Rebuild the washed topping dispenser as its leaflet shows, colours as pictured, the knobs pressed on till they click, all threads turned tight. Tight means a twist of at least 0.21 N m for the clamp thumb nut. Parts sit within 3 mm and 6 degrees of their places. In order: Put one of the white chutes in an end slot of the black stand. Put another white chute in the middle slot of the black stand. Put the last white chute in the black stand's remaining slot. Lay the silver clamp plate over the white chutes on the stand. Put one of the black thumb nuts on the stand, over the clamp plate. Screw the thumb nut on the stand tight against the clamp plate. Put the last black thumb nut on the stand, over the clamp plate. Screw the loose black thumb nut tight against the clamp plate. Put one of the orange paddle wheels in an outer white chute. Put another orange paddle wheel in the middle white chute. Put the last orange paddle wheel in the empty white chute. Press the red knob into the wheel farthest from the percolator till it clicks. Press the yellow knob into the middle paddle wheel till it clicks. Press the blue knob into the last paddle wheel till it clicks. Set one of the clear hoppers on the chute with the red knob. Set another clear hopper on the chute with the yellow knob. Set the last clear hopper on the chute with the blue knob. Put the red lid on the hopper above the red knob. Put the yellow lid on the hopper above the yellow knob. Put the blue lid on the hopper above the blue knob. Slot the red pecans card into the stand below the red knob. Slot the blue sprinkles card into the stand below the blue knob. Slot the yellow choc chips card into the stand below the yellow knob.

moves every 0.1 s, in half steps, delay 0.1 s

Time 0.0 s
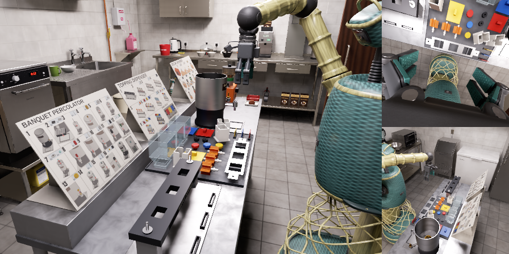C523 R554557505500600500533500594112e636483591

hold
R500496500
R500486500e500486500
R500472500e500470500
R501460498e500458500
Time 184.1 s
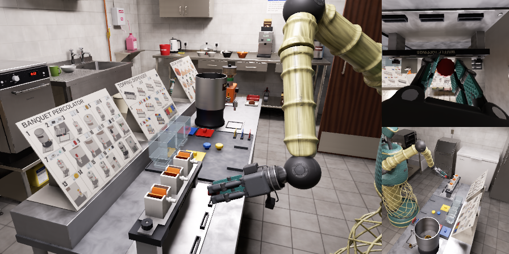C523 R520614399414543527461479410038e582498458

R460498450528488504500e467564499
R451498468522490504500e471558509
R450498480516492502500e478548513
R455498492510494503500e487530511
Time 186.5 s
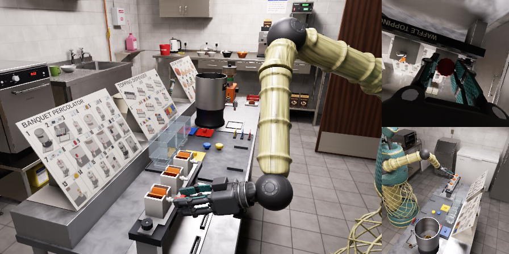C523 R496614392410534528471500404038e574513461

hold
hold
hold
R495498503
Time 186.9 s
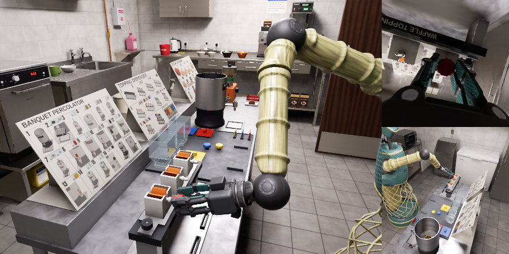C523 R496614392410534528471500404038e574514461

R489498503
R486500505
R491500504
R493498502
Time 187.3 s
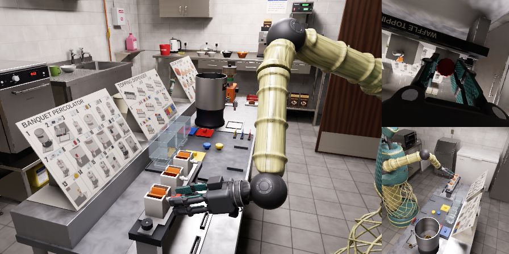C523 R494614392410535528471500404038e574514461

hold
hold
R502498501
R509498498
R511500497e498502499
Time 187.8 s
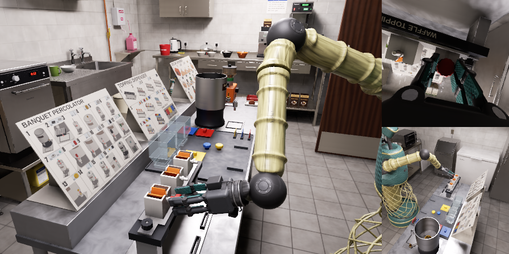C523 R494614392410535528471500404038e574513461

R512500495
hold
hold
R502500499
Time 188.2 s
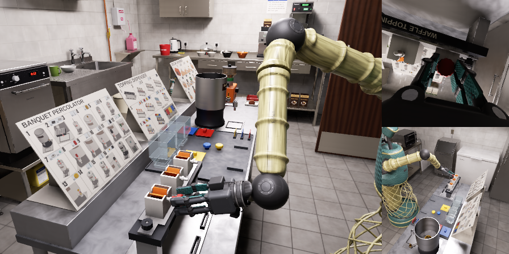C523 R495614392410534528471500404038e574513461

R496500501
hold
hold
hold
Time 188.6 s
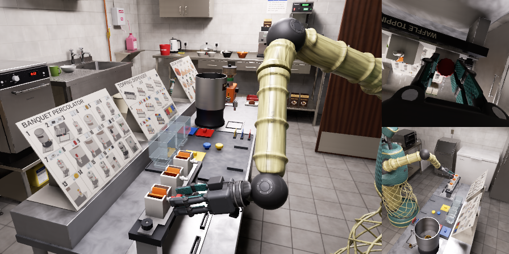C523 R495614392410534528471500404038e574514461

hold
R500498500
hold
R499498502
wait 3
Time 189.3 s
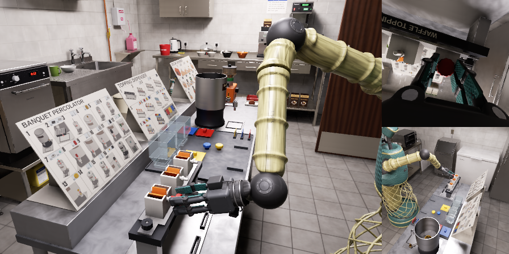C523 R494614392410534528471500404038e574513462

R500500500500500500514
hold
hold
hold
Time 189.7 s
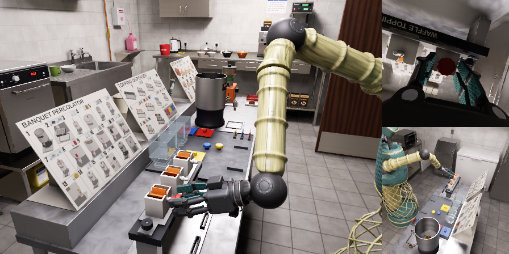C523 R494614392410534528471500404052e574513462

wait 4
R502500499
hold
hold
hold
R511494497
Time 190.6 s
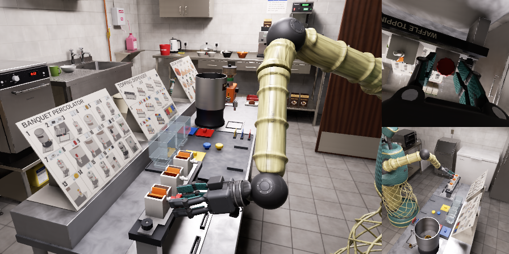C523 R495614392410534528471500404052e574513461

R526490495e504490501
R540486498501500498500e506484508
R548488507499500496500e508478517
R556490524498500491500e509472534
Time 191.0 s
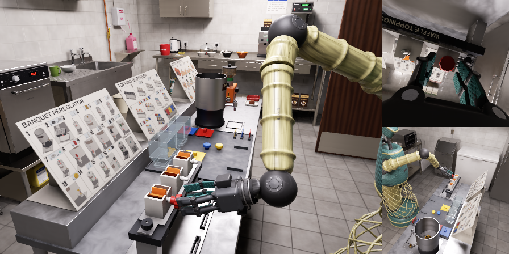C523 R502612392411536527471501404052e575510463

R557492543497500489500e509470552
R549498565494500484500e510472571
R539508583493502479500e511474594
R527516599494502478500e513482605
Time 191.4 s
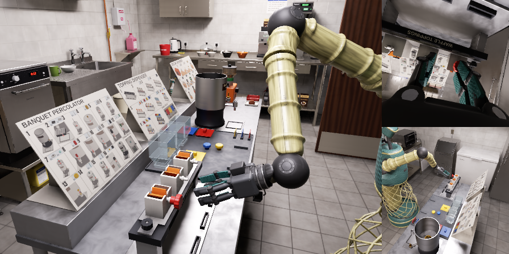C523 R513611405415546526471500404052e577504478

R520518607492500477500e518484617
R517520611492500475500e522488622
R520520609492500475500e527492619
R518520609492502475500e533494615
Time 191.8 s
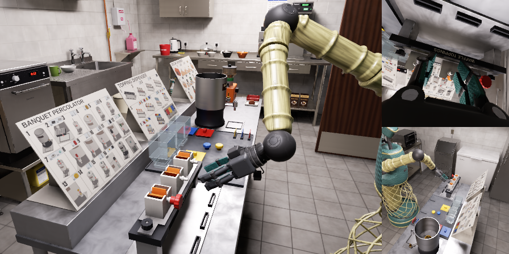C523 R517616428424561523471500404052e582501503

R518518607494502478500e538496612
R518518607494500478500e545496610
R518518607492500475500e550496607
R518518607492500475500e552498599
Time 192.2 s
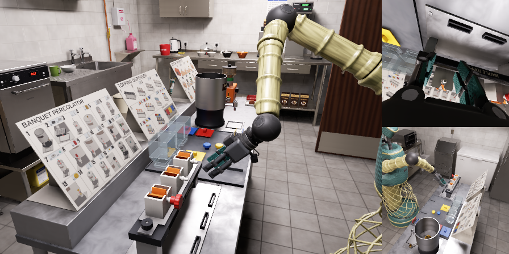C523 R521620451436575519471500404052e591500527

R520520607492500475500e555498594
R518520607492500475500e556502590
R518518607494502478500e558504584
R518518607494502478500e557504578
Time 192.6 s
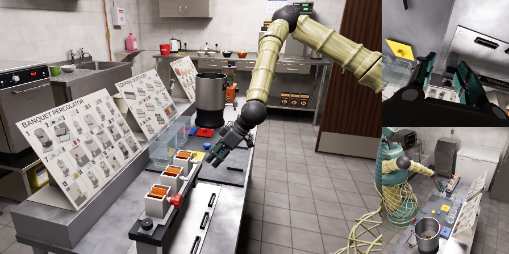C523 R525624474450585515471500404052e603500547

R520518607492500475500e559506572
R518518607492500475500e558510570
R518518607494500478500e557516565
R518518607494500478500e553522562
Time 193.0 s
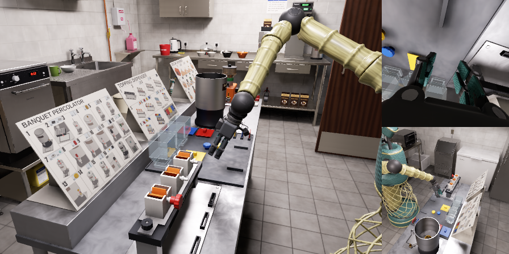C523 R529628497466593510471500404052e616503562

R518518607494500476500e552528560
R519518605494500476500e547532554
R521518605494500476500e546536552
R519516598494500478500e540534544
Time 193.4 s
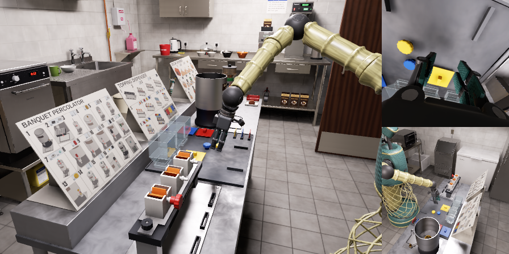C523 R533632520483598505471500404052e627510575

R516514592495502480500e532532536
R513512580497502482500
R513510566496500484500
R509508550497500489500
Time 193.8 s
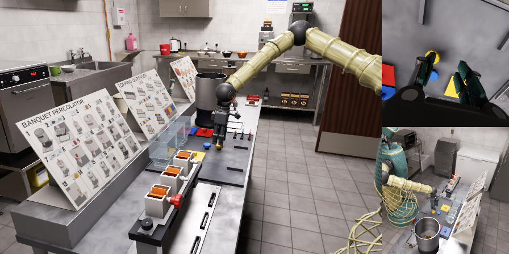C523 R536635538496600501471500404052e633516581

R505506535500500494500
R503502519501500496500
R502500509501500498500
R501500502501500498500
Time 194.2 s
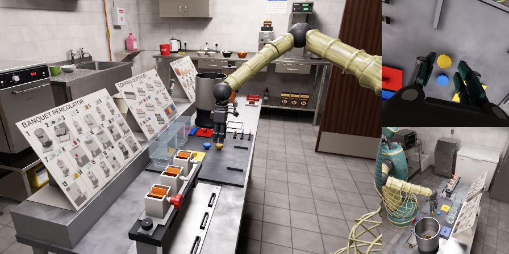C523 R537636544500600500471500404052e634517583

hold
hold
hold
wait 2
R501498498
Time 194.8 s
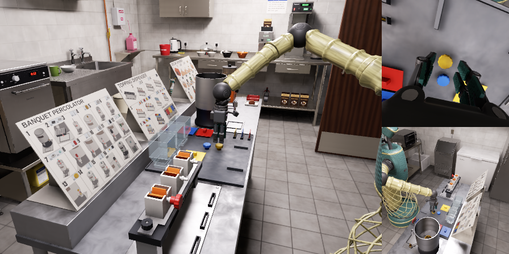C523 R537636544500600500471500404052e634517583

hold
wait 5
R500516500
R502534501e493522504
R502542501e489524503
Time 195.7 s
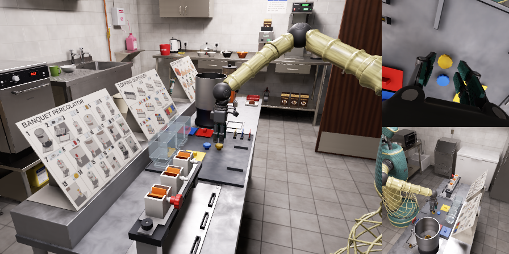C523 R537637544500600500471500404052e633518582

R500538500
R499526498
R501518498
hold
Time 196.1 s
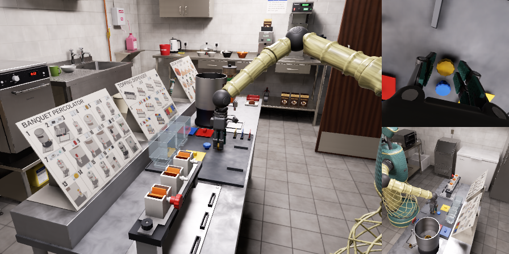C523 R537645544501600500471500404052e630522582

hold
R500498500500500500475
hold
hold
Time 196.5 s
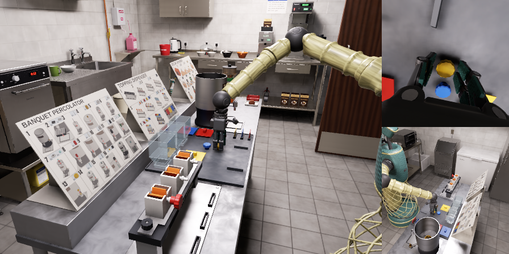C523 R537646544500600500471500404047e630522582

hold
hold
hold
R499492489501500504500
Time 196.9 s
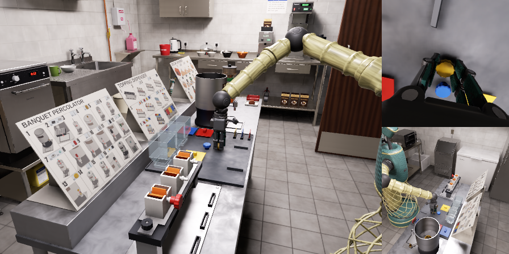C523 R537646544500600500471500404037e630522582

R498482479502500507500
R495476464503500511500
R491474448506500516500e499474489
R488470430508500523500e489466478
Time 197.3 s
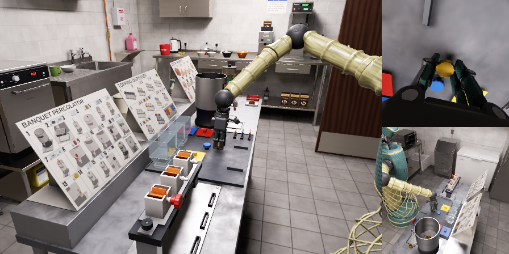C523 R536642537492600503471500404037e630518581

R484468415509500529500e483458471
R483472402510500532500e471458461
R483476396509500534500e462464456
R482480393509500534500e456476457
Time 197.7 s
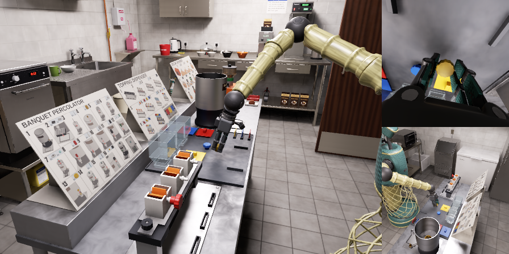C523 R533636517470595510471501404037e624509573

R482480393511500536500e451492460
R483480396511500536500e445508458
R483480396511498536500e440514455
R483480396511500536500e434518447
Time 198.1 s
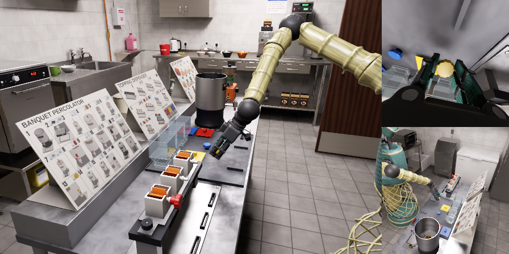C523 R529632495446583517471501404037e613509563

R481480395509500536500e428522437
R482480393511500536500e423522427
R483480396511500536500e420522414
R483480396511500534500e421524404
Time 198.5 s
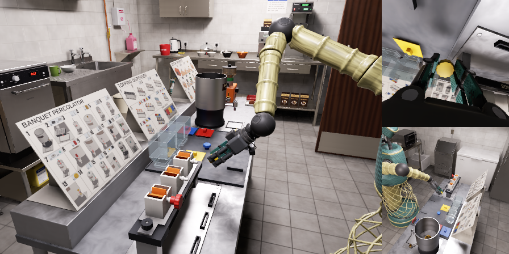C523 R526628475429567522471500404037e601512552

R483480396511500534500e423526396
R483480396513500537500e425528386
R483480396513500537500e431528380
R483478396513502537500e437528375
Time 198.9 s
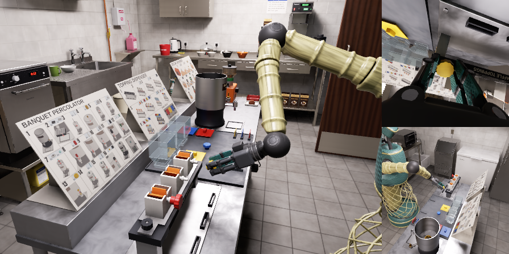C523 R522623452414545525471500404037e585517530

R482480398511502534500e446530373
R482480400511500534500e454530371
R483482404512500532500e465524372
R481484418510502530500e477500363
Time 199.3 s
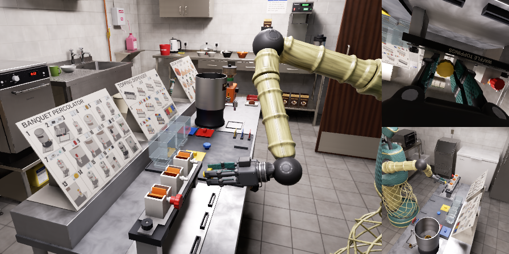C523 R518618428406517528471500404037e572523497

R479486434508502525500e492476363
R478488452505500518500e503466383
R479492469506500510500e510468409
R483494487503500505500e510476441
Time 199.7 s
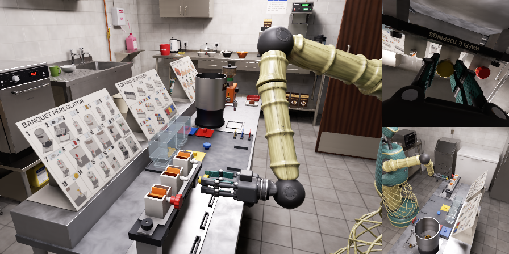C523 R514616417404502529471500404037e572518472

R486496496e508484465
R494498498500500500500
hold
hold
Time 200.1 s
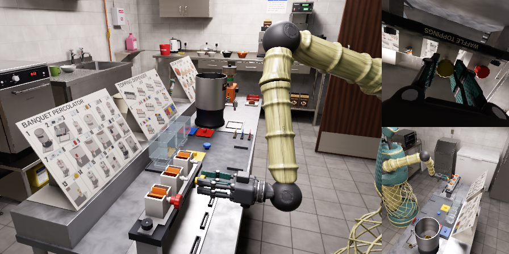C523 R512615416404501529471500404037e573516467

R499500502
hold
hold
hold
R499500502
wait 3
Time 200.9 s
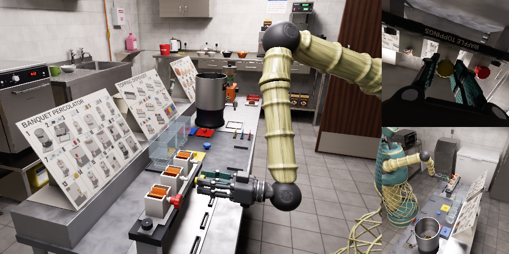C523 R512616416404501529471500404037e573516468

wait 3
R491500502
R481498503
R479498502
R482498503
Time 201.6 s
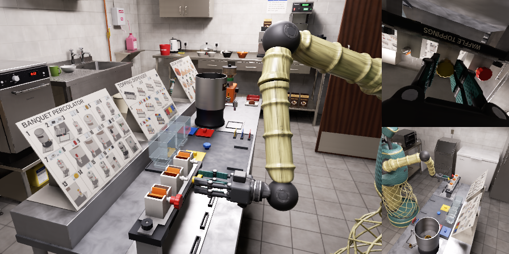C523 R508615417404501529471500404037e573516468

R484500504
R484500504
R486500505e498506506
R489500503e498506508
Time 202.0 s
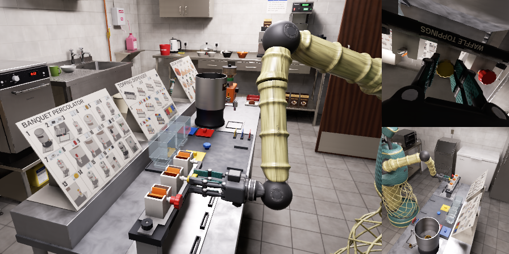C523 R505615418404501529471500404037e573516468

R493500502
hold
hold
R496498501
R489498503
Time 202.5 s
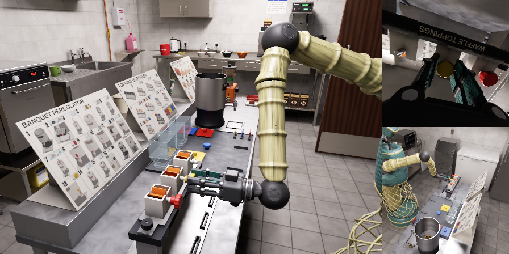C523 R504616418404501529471500404037e572516469

R486500505
R489500503
hold
hold
